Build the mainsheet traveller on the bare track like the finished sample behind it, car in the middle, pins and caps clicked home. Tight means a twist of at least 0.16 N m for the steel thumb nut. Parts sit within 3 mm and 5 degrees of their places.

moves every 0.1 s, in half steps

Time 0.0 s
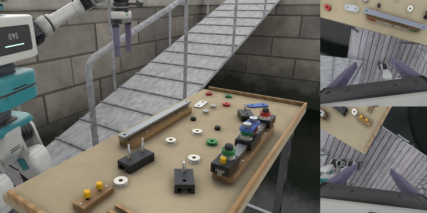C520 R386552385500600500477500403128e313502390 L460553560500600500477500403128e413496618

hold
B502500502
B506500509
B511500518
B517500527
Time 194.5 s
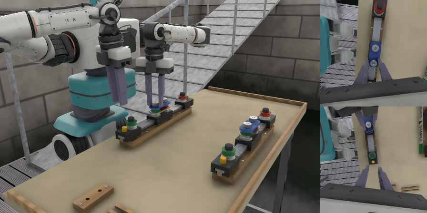C520 R467574461507600506563500422034e396517422 L494591498500600500594500465033e542534556

L500500500500454500500
L500500500500414500500e501488503
L500500500500394500500
L500498500500390500500
L500498500500388500500
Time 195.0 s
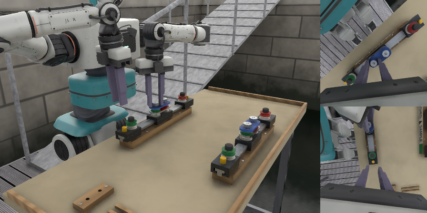C520 R467574461507600506563500422034e396517422 L494591498500600500588500547033e542533556

L500500500500388500500
L500500500500390500500e498488499
L500500500500390500500
L500500500500390500500
L500500500500390500500e499486502
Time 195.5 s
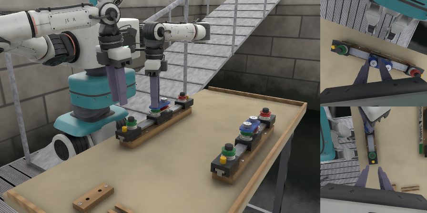C520 R467574461507600506563500422034e396517422 L494591498500600500505500600033e542531556

L500498500500388500500
L500498500500388500500
L500500500500390500500
L500500500500390500500
L500500500500390500500e499486502
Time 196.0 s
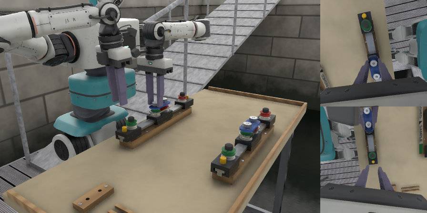C520 R467574461507600506563500422034e396517422 L494590498500600500422500563033e541528557

L500500500500390500500
L500500500500390500500
L500500500500392500500e500486504
L500500500499414502500
L500500500500442500500
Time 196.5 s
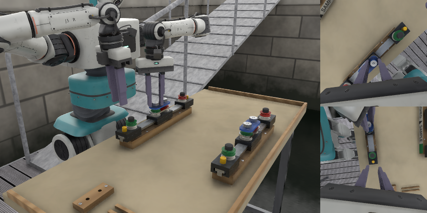C520 R467574461507600506563500422034e396517422 L494591498500600500404500472033e541524557

L500500500500470500500
hold
hold
L500500500500500500467
hold
hold
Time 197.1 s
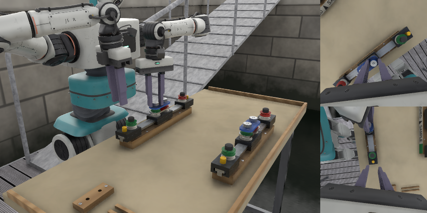C520 R467574461507600506563500422034e396517422 L494591498500600500409500459023e541524557

hold
L500500500500508500500
L500500500500546500500e500502500
L500500500500588500500
L500500500500606500500
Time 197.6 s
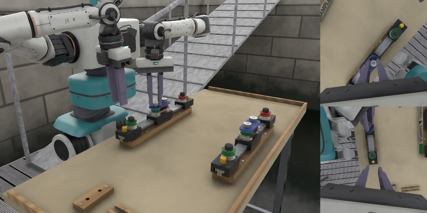C520 R467574461507600506563500422034e396517422 L494591498500600500400500492022e541525557

L500500500500610500500
L500500500500612500500e501510498
L500500500500612500500
L500500500500612500500
L500500500500612500500
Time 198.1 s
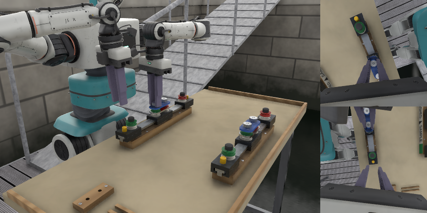C520 R467574461507600506563500422034e396517422 L494591498500600500443500582022e542529557

L500500500500610500500e499506497
L500500500501610498500
L500500500501612498500
L500500500500612500500
L500500500500612500500e499506497
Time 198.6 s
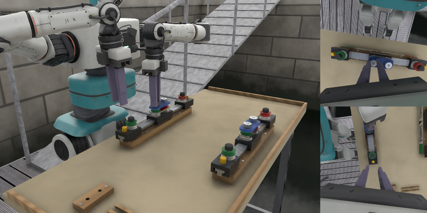C520 R467574461507600506563500422034e396517422 L494591498500600500532500595022e542531556

L500500500500610500500
L500500500500610500500
L500500500500608500500
L501500498500588500500
L500500500500562500500
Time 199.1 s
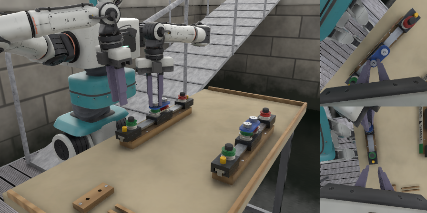C520 R467574461507600506563500422034e396517422 L494591498500600500598500519024e541534556

L502500501500534500500
hold
hold
L502502501500502500536
Le501492503
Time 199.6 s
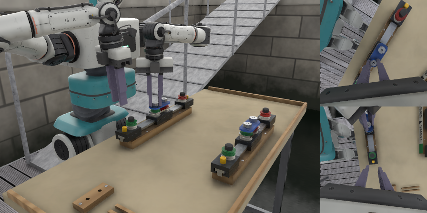C520 R467574461507600506563500422034e396516422 L494591498500600500600500504024e542534556

hold
hold
L500500500
hold
L498496499
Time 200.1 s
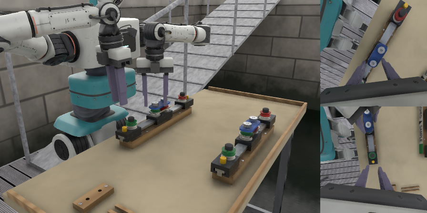C520 R467574461507600506563500422034e396516422 L494591498500600500600500503060e542533556

L500486500
L501474503
L507456510
L514442517
L523436531e511446538
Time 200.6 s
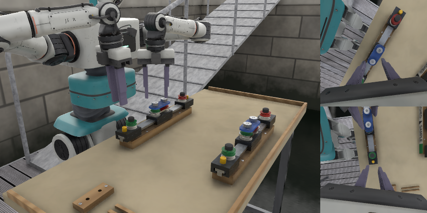C520 R467574461507600506563500422034e396516422 L496582500500600500600500503060e542529558

L531436543e512440550
L529444542e510452549
L524454533e506454545
L516470523e501464531
L509482515
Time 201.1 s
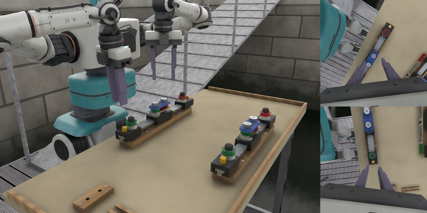C520 R467574461507600506563500422034e396517422 L502568510500600499600500503060e545515570

L506492507
hold
hold
hold
hold
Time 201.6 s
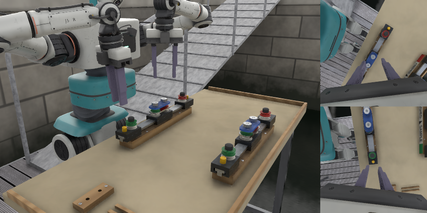C520 R467574461507600506563500422034e396517422 L503567510500600500600500503060e545515571

hold
hold
hold
hold
hold
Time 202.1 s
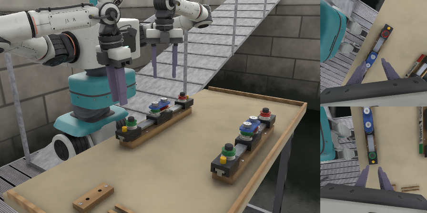C520 R467574461507600506563500422034e396517422 L503567510500600500600500503060e545515571

done
